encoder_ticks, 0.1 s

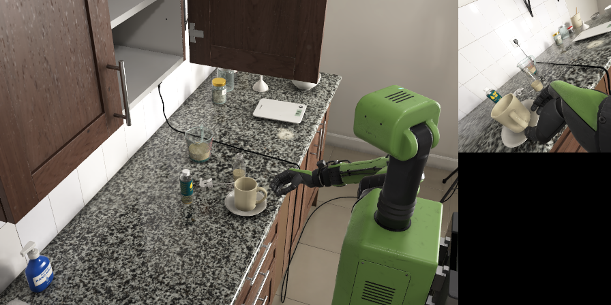R joints -28 66 67 27 144, 426 -558 73, 62 64 -45, 66 -74 -13, 34, tips 15 22 124, 21 71 125, 4 71 125, -13 72 122. Torso joints 816. Camera 75 793 1202, 30 -76 -57, -93 -37 1
1735,2804,2809,2360,3684,34,15,22,124,21,71,125,4,71,125,-13,72,122,816

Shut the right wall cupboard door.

1724,2836,2753,2464,3690,34,15,22,124,21,70,125,4,71,125,-12,72,122,819
